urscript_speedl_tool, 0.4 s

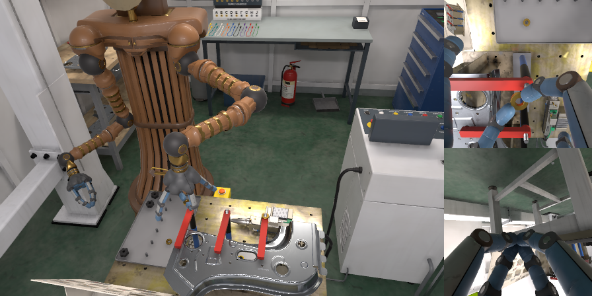R -767 1239 1143, 51 58 -64, 74 -67 -2, 6, tips 0 -14 178, 11 -2 179, 1 11 178, -10 -1 179. L -185 904 820, 0 100 0, -56 0 83, 20, tips 0 20 162, 116 0 177, 0 -20 162, -125 0 173. Base. Camera 1233, -3 62 79, 100 5 0

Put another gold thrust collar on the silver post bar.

speedl(in_tool([0.000, 0.001, 0.000, 0.00, 0.00, 0.00]), a=5) # right
rq_move(255) # right
set_thumb([0.000, 0.000, 0.000]) # right
set_index([0.000, 0.000, 0.000]) # right
set_middle([0.000, 0.000, 0.000]) # right
set_ring([0.000, 0.000, 0.000]) # right
speedl(in_tool([-0.218, -0.167, 0.011, 0.00, 0.00, 0.00]), a=5) # left
rq_move(248) # left
set_thumb([0.000, 0.000, 0.000]) # left
set_index([0.000, 0.000, 0.000]) # left
set_middle([0.000, 0.000, 0.000]) # left
set_ring([0.000, 0.000, 0.000]) # left
set_base([0.000, 0.000, 0.000])
